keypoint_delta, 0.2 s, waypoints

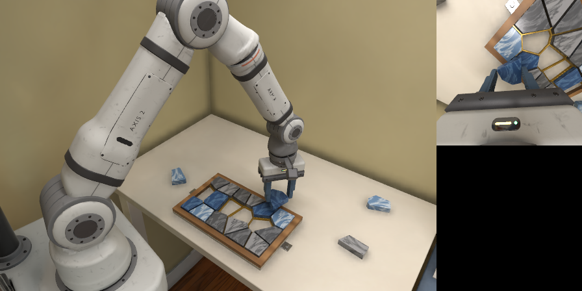R 149 665 709, 0 100 0, -98 0 -19, 53. Camera 729, -1 57 82, 100 3 0

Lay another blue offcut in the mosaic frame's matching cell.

R465499488491501475509500526
